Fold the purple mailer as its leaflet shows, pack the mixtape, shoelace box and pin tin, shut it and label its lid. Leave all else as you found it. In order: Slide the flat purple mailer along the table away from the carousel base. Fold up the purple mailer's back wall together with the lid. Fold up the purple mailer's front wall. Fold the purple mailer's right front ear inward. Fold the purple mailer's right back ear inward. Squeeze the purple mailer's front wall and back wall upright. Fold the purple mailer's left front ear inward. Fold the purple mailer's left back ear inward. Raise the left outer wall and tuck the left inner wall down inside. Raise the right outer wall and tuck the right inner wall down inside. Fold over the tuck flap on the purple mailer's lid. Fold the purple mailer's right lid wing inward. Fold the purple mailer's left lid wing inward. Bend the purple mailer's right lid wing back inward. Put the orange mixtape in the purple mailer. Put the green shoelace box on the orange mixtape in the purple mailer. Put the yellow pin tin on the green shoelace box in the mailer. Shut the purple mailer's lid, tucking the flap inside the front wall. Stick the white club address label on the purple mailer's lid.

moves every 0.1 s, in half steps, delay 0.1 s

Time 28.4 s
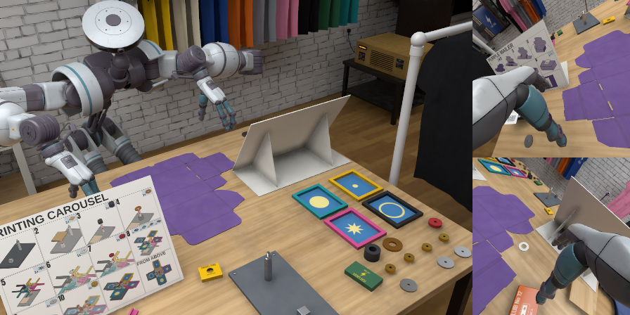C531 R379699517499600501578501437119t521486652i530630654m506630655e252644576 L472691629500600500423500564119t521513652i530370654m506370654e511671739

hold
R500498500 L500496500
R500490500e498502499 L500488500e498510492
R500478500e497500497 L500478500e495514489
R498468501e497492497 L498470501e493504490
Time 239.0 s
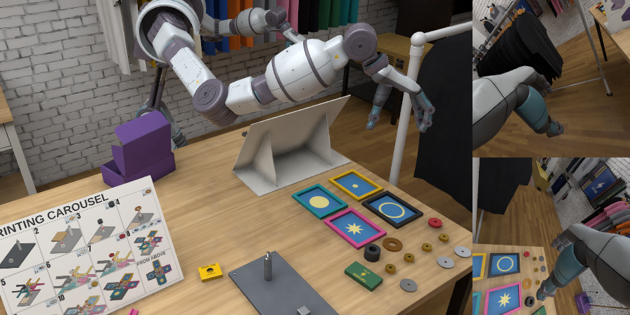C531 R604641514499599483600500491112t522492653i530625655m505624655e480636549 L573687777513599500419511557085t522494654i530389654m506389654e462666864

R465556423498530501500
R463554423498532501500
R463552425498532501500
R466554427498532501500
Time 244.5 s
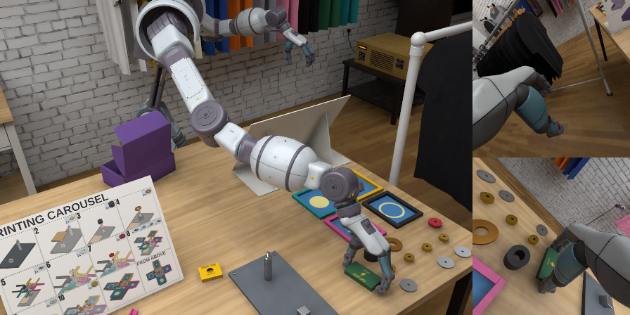C531 R578723460489599491563500422095t521503655i530618656m506618654e476656554 L573687777513599500419511557085t522494654i530389654m506389654e462666864

R499496498507500494500m500499501
R498496499505500494500
Rm500499500
R500500500t500492497i500504498m500497499
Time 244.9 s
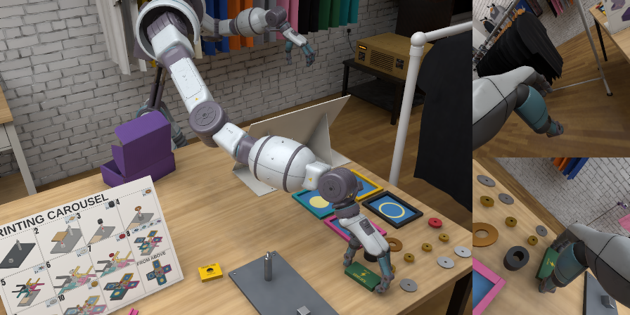C531 R578723460492600494563500422093t521504656i530617656m506617655e475656553 L573687777513599500419511558085t522494654i530389654m506389654e462666864

Rt500494497i500502498m500496499
Rt500496498i500500499m500495500
Rt500503500i500496500m500495501
Rt500506500i500495500m500495500
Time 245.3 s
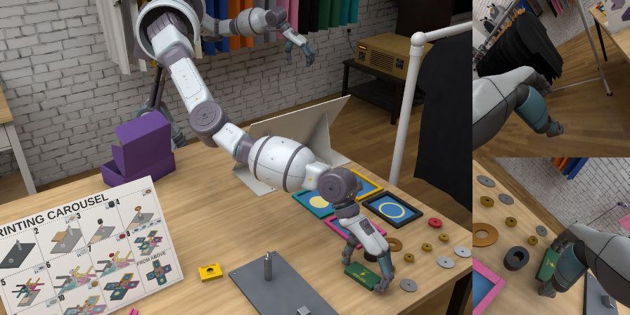C531 R578723460492600494563500422095t521499653i530618655m506611655e476656553 L573687777513599500419511557085t522494654i530389654m506389654e462666864

Rt500506500m500495500
Rt500499500i500496500m500500499
Rt500499500i500496500
Ri500495500
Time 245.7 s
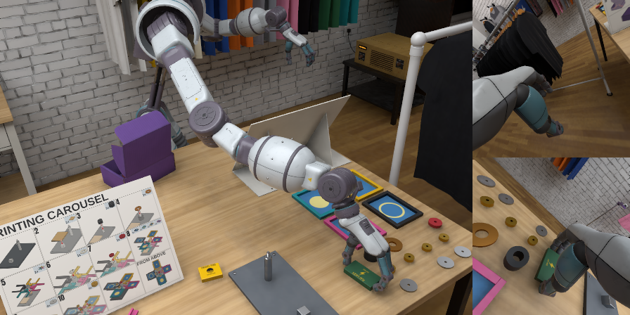C531 R578723460492600494563500422090t521501653i530612655m506610654e475656553 L573687777513599500419511557085t522494654i530389654m506389654e462666864

Ri500496500
Ri500495500m500500501
Rt500504501i500499500m500499501
Rt500508501i500498500m500498500
Rt500512501i500496500m500497500
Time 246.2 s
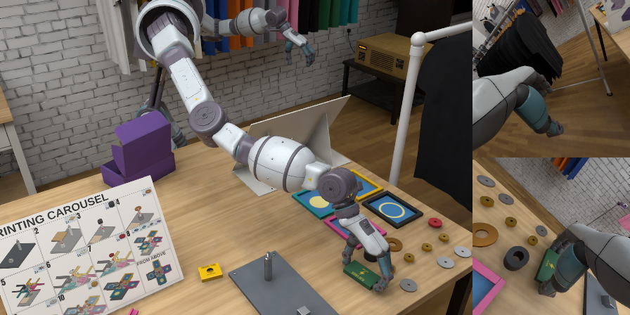C531 R578723460492600494563500422088t521501653i530609655m506610655e476656553 L573687777513599500419511558085t522494654i530389654m506389654e462666864

Rt500507500i500496500
Rt500501500i500499500m500499500
Rt500497500i500500501m500501500
Ri500501500
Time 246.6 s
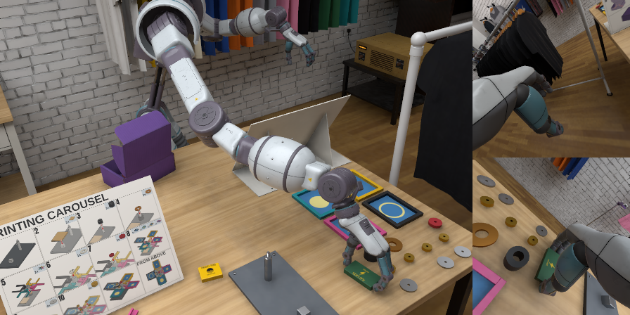C531 R578723460492600494563500422087t521502653i530609655m506610655e476656553 L573687777513599500419511558085t522494654i530389654m506389654e462666864

Rt500498500i500501500m500502500
Rt500498500i500501500m500502500
R500502500t500498500i500502500m500502500
R500504500t500499500i500504500m500504500
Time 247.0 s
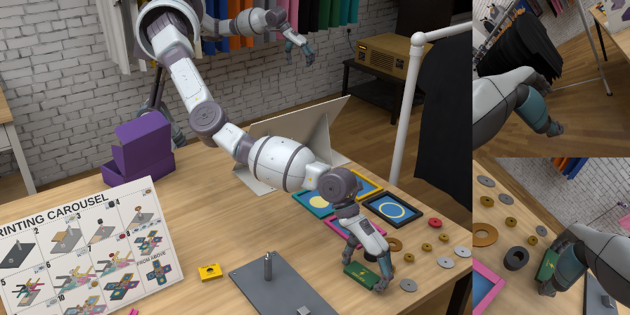C531 R578723460492600494563500422093t521499653i530611655m506612655e476656553 L573687777513599500419511557085t522494654i530389654m506389654e462666864

R500504500t500502500i500499500m500498500
Rt500505500i500496500m500495500
Ri500496500m500495500
Rt500504500i500496500m500495500
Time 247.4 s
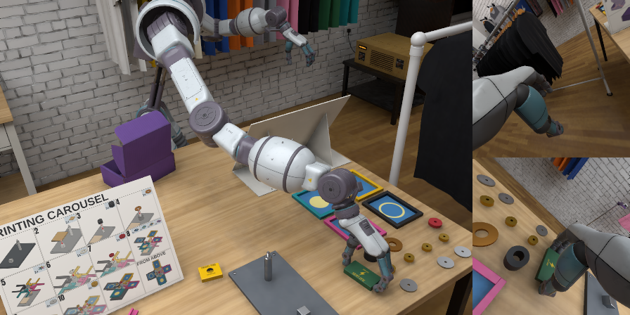C531 R578723460493600494563500422088t521502653i530610655m506610655e476656553 L573687777513599500419511558085t522494654i530389654m506389654e462666864

Rt500499500i500501500m500501500
Rt500504501i500499500m500499500
Rt500508501i500497500m500498500
Rt500511500i500494500m500496499
Rt500509500
hold
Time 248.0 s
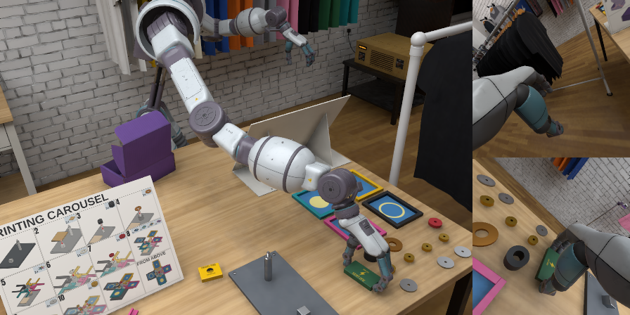C531 R578723460493600494563500422086t521504653i530609655m506610654e476656553 L573687777513599500419511557085t522494654i530389654m506389654e462666864

Rm500496500
hold
hold
R500472500
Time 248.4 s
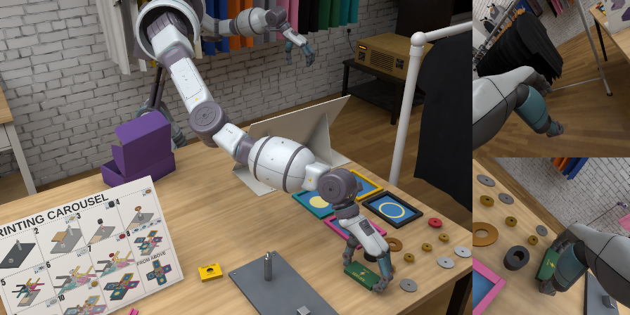C531 R578723460493600494563500422085t521504653i530609655m506609654e476656553 L573687777513599500419511557085t522494654i530389654m506389654e462666864

R500442500
R499416498
R501410504502498499500
R503404512502494499500
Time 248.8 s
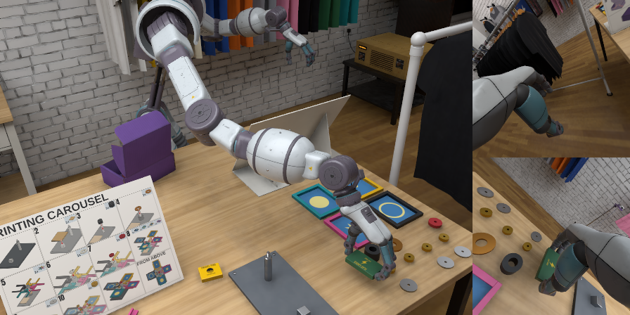C531 R578708460493600494563500422085t521504653i530609655m506609654e472651550 L573687777513599500419511558085t522494654i530389654m506389654e462666864

R506404519500488500500
R508404529500484500500
R512404534501482502500
R513404536501482502500
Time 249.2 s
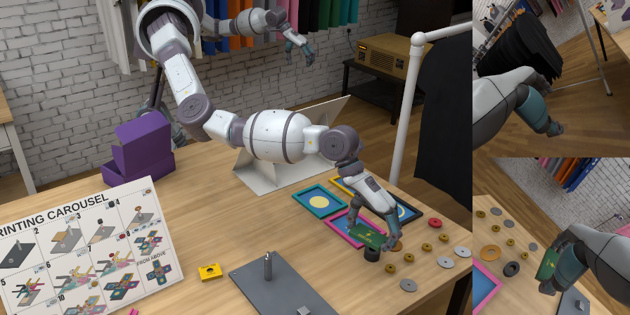C531 R580687466493599492571500430085t521504653i530609655m506609654e467645546 L573687777513599500419511558085t522494654i530389654m506389654e462666864

R514406540502480499500
R510410541502480499500e490466486
R509414545501480502500
R509426558500474500500
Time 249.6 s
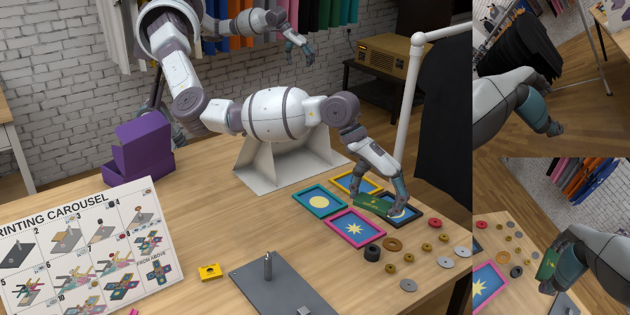C531 R582667475494599491581500441085t521504653i530609655m506609654e465639544 L573687777513599500419511558085t522494654i530389654m506389654e462666864

R509444574502468499500
R506456584502466499500
R507458588502466499500
R506462590502464501500
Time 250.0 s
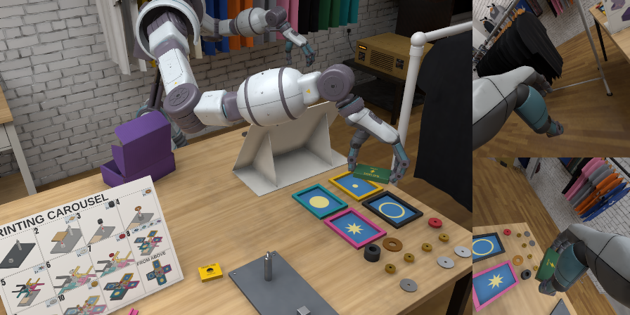C531 R584658490496599489591499459085t521504653i530609655m506609654e460636542 L573687777513599500419511558085t522494654i530389654m506389654e462666864

R506462590502464501500
R508462589502464499500
R508462589502464499500
R506462590504464501500
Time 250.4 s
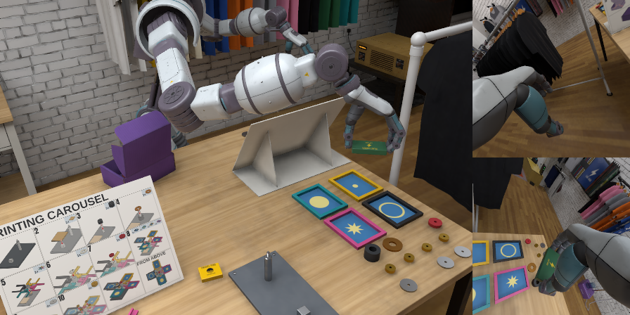C531 R586648512499599488599500488085t521504653i530609655m506609654e457634541 L573687777513599500419511557085t522494654i530389654m506389654e462666864

R506460590504466501500
R508462589502466501500
R508466583502466499500
R505478553502478499500
